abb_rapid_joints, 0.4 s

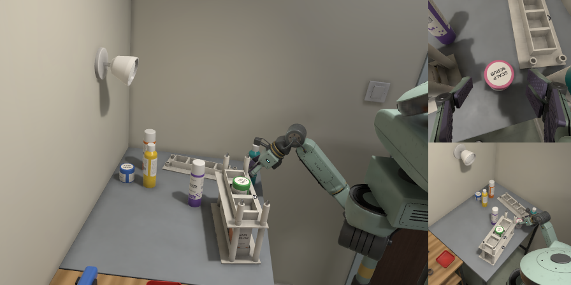R joints 119 61 -56 116 -106 95 -1, 490 -457 92, 57 -16 -81, -28 -96 0, 83. Torso joints 602. Base. Camera 657 790 800, -2 -90 -43, -99 -3 11
MoveAbsJ [118.8,61.2,-56.0,116.1,-105.6,94.6,-1.4], vmax, fine, tool0;
g_MoveTo 83.2;
Set_torso [601.7];
Set_base [0.0,0.0,0.0];

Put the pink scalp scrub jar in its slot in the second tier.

MoveAbsJ [118.1,59.7,-58.0,115.4,-108.0,92.9,-1.9], vmax, fine, tool0;
